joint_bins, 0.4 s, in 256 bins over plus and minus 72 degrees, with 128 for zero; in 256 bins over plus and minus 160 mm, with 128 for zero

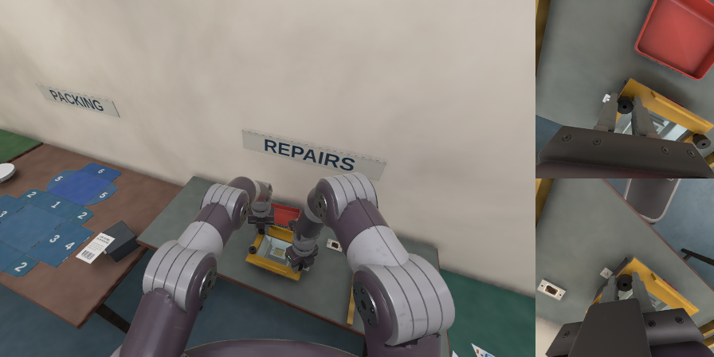R joints -15 36 39 88 1 17 164, 420 -95 1051, 0 0 -100, -50 87 0, 27. L joints -17 64 19 53 0 45 -165, 562 40 1050, 0 0 -100, -2 -100 0, 27. Torso joints 961. Base. Camera 26 2 1842, 72 2 -69, 3 -100 0

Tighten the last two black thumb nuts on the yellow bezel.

128 128 128 129 125 127 41 113 128 128 128 128 128 127 220 113 128 128 128 128
